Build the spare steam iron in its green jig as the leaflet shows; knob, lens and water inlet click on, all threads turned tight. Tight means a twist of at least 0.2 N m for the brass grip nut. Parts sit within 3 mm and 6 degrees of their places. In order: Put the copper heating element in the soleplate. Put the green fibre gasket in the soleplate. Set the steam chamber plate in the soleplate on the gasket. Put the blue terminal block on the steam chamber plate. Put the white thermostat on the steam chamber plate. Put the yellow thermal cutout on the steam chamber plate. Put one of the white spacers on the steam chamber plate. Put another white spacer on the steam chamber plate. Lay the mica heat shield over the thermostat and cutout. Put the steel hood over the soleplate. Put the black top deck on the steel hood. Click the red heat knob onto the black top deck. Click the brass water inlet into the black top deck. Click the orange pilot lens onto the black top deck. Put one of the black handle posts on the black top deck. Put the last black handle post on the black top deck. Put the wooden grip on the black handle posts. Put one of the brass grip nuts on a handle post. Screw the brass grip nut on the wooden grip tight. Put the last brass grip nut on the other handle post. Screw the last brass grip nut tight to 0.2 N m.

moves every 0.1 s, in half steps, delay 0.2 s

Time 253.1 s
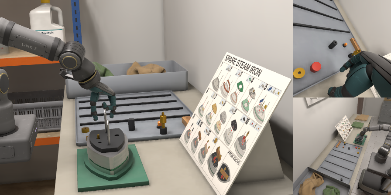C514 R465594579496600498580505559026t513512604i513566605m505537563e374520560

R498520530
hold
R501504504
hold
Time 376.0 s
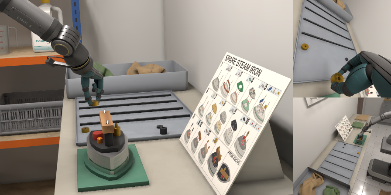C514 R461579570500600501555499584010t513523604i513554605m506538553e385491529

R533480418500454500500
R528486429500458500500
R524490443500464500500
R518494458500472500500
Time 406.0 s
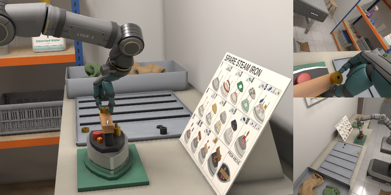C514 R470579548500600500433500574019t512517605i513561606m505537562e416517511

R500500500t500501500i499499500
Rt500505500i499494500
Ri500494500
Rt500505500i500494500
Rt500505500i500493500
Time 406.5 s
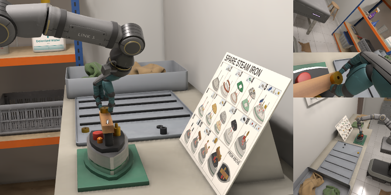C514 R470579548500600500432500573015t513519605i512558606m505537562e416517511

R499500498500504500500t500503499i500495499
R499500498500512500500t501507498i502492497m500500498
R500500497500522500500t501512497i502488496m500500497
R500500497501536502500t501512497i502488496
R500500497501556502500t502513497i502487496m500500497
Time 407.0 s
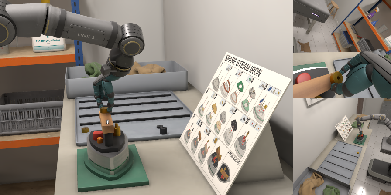C514 R470579548500600500434500575011t512522604i513555605m505537561e415516510

R502500499500576500500t502514497i502486496
R500498500500604500500t503512497i502488496m500500497
R500498500500626500500t502510497i501489497
R499500498500642500500t502507498i500493498m500500497
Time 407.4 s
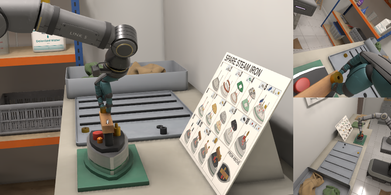C514 R470579548500600500454500589010t512523604i513554605m505537558e411512508

R499500498500644500500i500494498
R499500496500634500500t504510498i501494498m500500498
R500500497500618500500t504511498i501492498m500501498
R500498497502598499500t504512497i502490497
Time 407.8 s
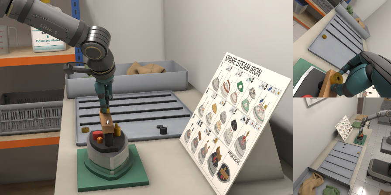C514 R470579548500600500524500597011t511521604i513553605m505537555e398499507

R499498498502582499500t503513497i502488497
R500500500500566500500t503513496i502487496
R498500501500556500500
R500500503499550498500i502486496
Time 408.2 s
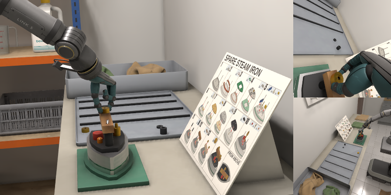C514 R470579547500600500577500564010t512523604i513555605m505538553e386491516

R500500503499548498500t503512497
R500498503500546500500
R500498503500546500500
R500500503498546501500
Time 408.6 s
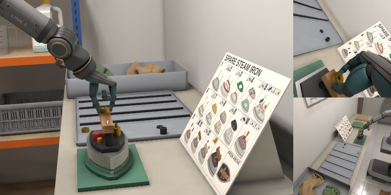C514 R470579547500600500591500542010t512523604i514554605m505538553e383490520

R500500503498548501500
R500500503498552501500
R500500503498556501500
R500500503497564500500
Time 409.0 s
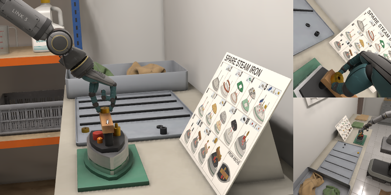C514 R470579547499600501599500514010t512523604i514554606m505538553e380489527

R501500502497574500500
R501498502497586500500
R501498502497598500500
R501498502497614500500t505512497i501486495
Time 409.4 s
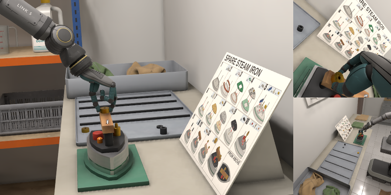C514 R470579547499600501599501484010t512524604i514555606m505538553e379490533

R501498502497628500500
R501500502496640501500
R501500504496648501500
R501500504496652501500
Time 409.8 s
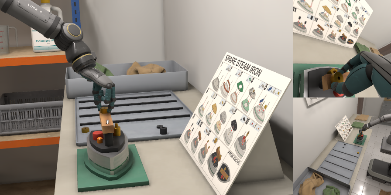C514 R470579547500600502574501432010t513523604i513554605m505538553e383494543

R501500504498652501500
R501500504498652501500
R501500504500650503500
R501500504500636503500
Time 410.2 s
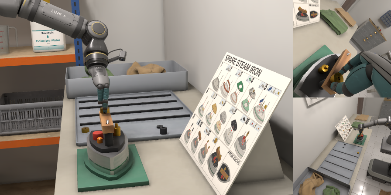C514 R470579547501600501491501400011t513523604i513554605m505538553e398511555

R501500502500618503500
R501500502500592503500
R501500502500568503500e546540459
R501500502500540503500
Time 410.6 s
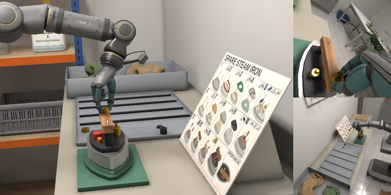C514 R470579548501600500427501432010t514524604i513555605m505538553e412524551

R503500500501520502500
Rt501511497
hold
hold
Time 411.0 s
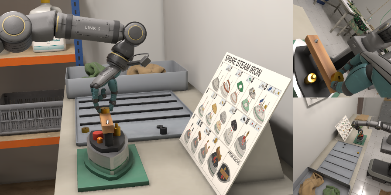C514 R470579548500600499413500451010t514524604i513555605m505538553e415526547

R502500499500500500500
hold
hold
hold
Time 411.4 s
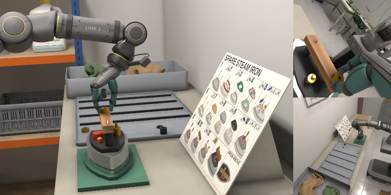C514 R470579548501600500412500452010t514524604i512555605m505538553e415526547

R500498500501492502500t501509498i502487497
R501498502501484502500t501504499i501495499
R501498502501472502500t500499500i500501500
R501498502501458502500t500499500
R500498500498438501500t500498500i500501500
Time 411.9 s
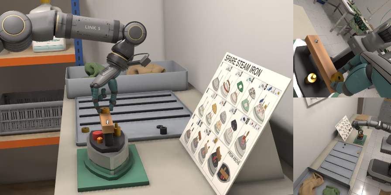C514 R470579548500600500414500449011t514524604i512556606m505538553e415526548

R500498500500418500500t500497500i500501500
R499498498500392500500t500496500i500503500
R499498498500372500500
R499498498500358500500i501502499
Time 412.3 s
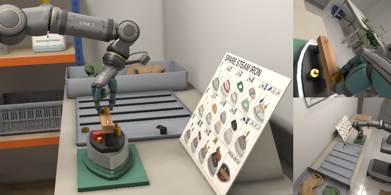C514 R470579548500600500436500423015t514521604i512560606m505538553e411522551

R499498498498352501500t499498500m500499504
R499498498500350500500m500500505
R500500500499348498500m500500505
R498500501500348500500m500500505
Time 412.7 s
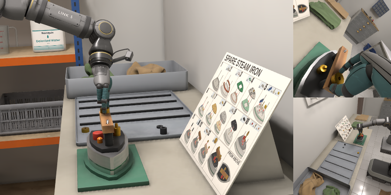C514 R470579548500600500506500400018t513518604i513562605m505537555e397508553

R497502502500348500500t500499500m500499504
R498500501500352500500m500499503
R498502501503356500500m500500502
R498500501502374499500
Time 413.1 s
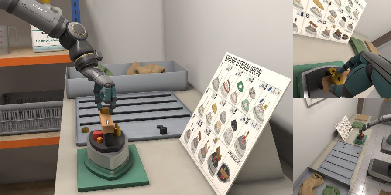C514 R470579548499600500583501445019t513517604i513562605m505536561e382493540

R502498499502394499500
R503496498500410497500
R505496496500418497500
R505496496500418497500
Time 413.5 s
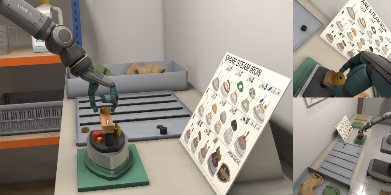C514 R469580548498600500600502505020t513517604i513562605m505537562e380489528

R503496498502418499500
R504496499502414499500
R504496502504400499500
R504496502504382499500
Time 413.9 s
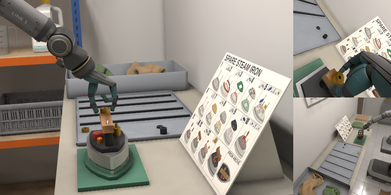C514 R469580547499600498591502542020t513517604i513562605m505537562e383490521

R503496500504364499500
R503496500504354499500
R503498498503350500500
R502500496503350500500
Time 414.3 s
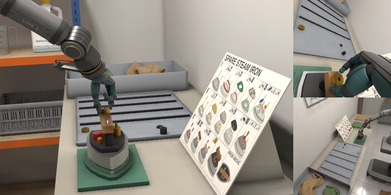C514 R470579548500600499539501592020t513517604i513562605m505537562e394497508

R499502496500360500500
R499502496500374500500
R499502496498398501500
R499500498498424501500
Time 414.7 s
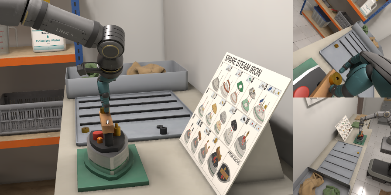C514 R470579548500600500470500595020t513517604i513562605m505537562e407507505

R499500498498450501500
hold
hold
hold
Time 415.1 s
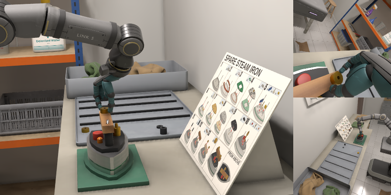C514 R470579548500600500434500575020t513517604i513562605m505537562e415517509

hold
Ri500501500
Rt500505500i500497500
R500500500
hold
Rt500504500i500497500
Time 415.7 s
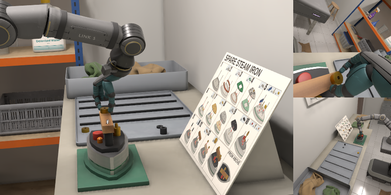C514 R470579548500600500432500573017t513519604i513561605m505537562e416518510

Rt500499500
Ri500497501
Ri500497501
Ri500496500
Ri500498500
Rt500505499i500494498m500500499
Rt501508499i501492498m500500497
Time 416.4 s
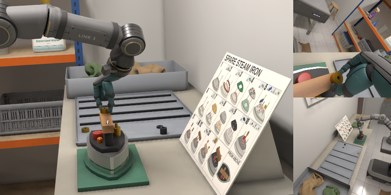C514 R470579548500600500432500573012t513521604i513555605m505537560e416518510

Rt500506499i501494498
Ri501494499m500500497
Rm500500497
R499500498500502500500t500506499i501493498
R499500498500508500500m500500497
R499500498500518500500
R502498499500530500500t501507498i501493498m500500498
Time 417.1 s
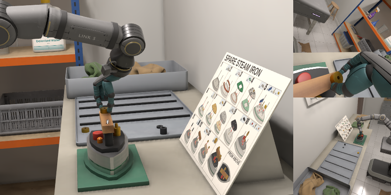C514 R470579548500600500432500574012t513521604i513555605m505537557e416518510

R500498497500546500500m500500498
R502498499502566499500
R499498498502594499500t501505499i500494499
R499498498500620500500t501505499
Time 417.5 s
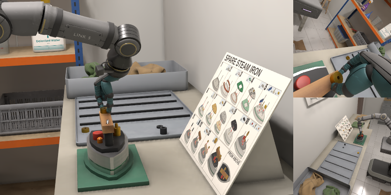C514 R470579548500600500450500587011t512522604i513555605m506537554e413513507

R499498498500636500500i500495499
R499500498501644502500t502507499i501494499
R500500497500638500500t502509498i501493498m500501500
R500500497500626500500t503511498i501492498m500501499
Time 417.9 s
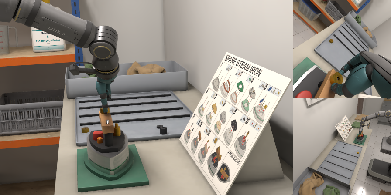C514 R470579548500600500516500599012t512521604i513554605m506537554e399500506

R500500497502606499500t503512497i501491497
R499500498502588499500t504513497i502489497
R499500498502572499500i502488496
R500500500499560498500t503512497
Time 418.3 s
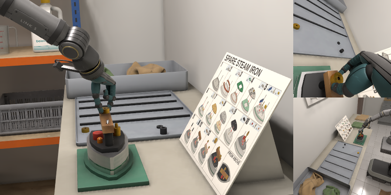C514 R470579548499600500567500574011t512522604i513554605m506538553e390493511

R498500501499552498500
R500500503498548501500
R500500503500548500500
R500500503500546500500
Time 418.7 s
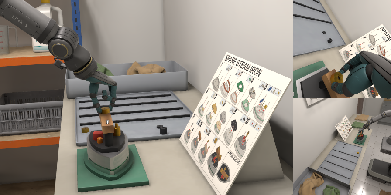C514 R470579547500600500588500547010t512523604i513555605m506538553e384490517

R500500503500546500500
R500500503500546500500
R500500503498550501500
R500500503498554501500
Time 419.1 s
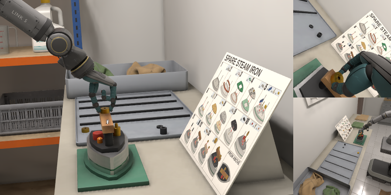C514 R470579547500600501598500520010t512523604i513555605m506538553e381489525

R500500503498562501500
R501498502497570500500
R501498502497582500500t505511497
R501498502496592498500
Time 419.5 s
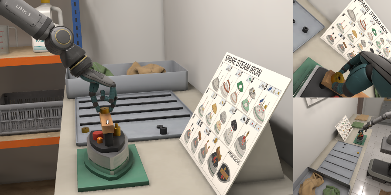C514 R470579547499600502599501488010t511524604i513555605m506538553e380490532

R501498502496608498500
R502498503496622501500
R502498503496636501500
R502498503496644501500
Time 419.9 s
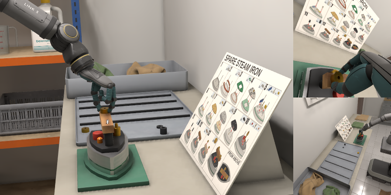C514 R469579547500600502578501438010t513523604i513555605m506538553e382493542

R502500503497650500500
R502500503498652501500
R502500503498652501500
R502500503500652503500
